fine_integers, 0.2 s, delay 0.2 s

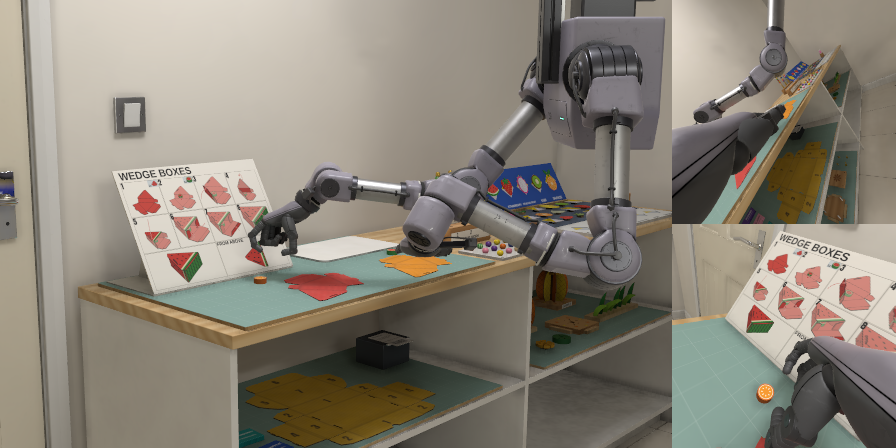R 699 -155 872, 14 24 -96, 94 -34 5, 28, tips 16 17 108, 24 77 110, 5 44 74, -11 39 66, -27 38 59. L 355 168 885, 0 -34 -94, 0 94 -34, 28, tips 56 -104 74, 30 -140 101, 5 -153 102, -20 -144 98, -44 -120 88. Base. Camera 474 1899 1297, 4 -99 -17, -100 -4 0
69873,-15511,87237,-24487,-17319,-3916,2820,1587,1697,10812,2364,7672,10950,500,4363,7418,-1125,3947,6578,-2704,3758,5950,35488,16783,88522,9,30918,-5408,2800,5581,-10368,7437,2989,-14014,10098,500,-15321,10214,-2006,-14427,9771,-4381,-12009,8805,0,0,0

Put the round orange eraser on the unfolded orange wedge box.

70226,-15406,86435,-24487,-17314,-3889,2834,1592,1676,10811,2402,7679,10925,500,4408,7390,-1134,3946,6588,-2705,3757,5958,35490,16756,88380,10,30921,-5420,2803,5567,-10374,7435,2995,-14267,9738,500,-15328,10206,-1981,-14406,9758,-4455,-12195,8534,-2,-6,1
